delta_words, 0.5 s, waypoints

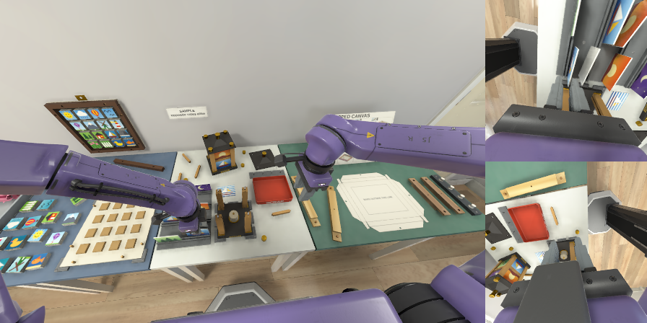R 178 422 264, -1 100 1, 13 1 -99, 34. L -162 584 214, 0 100 0, -10 0 99, 17. Base. Camera 701, 0 74 67, 100 0 0

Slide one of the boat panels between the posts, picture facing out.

R right 73 up 23 away 8 tipnear 1 L right 2 down 5 near 4 cw 2
